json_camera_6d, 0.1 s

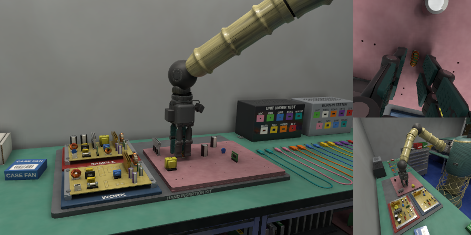R 12 99 899, -3 97 23, 35 22 -91, 27. Camera 359, 3 -97 -23
{"arm": {"position": [0.012, 0.099, 0.899], "rotation": [0.936, -0.055, 0.346, 0.350, 0.225, -0.910], "gripper": 0.027}}

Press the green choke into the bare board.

{"arm": {"position": [0.011, 0.099, 0.899], "rotation": [0.936, -0.055, 0.347, 0.350, 0.224, -0.910], "gripper": 0.018}}
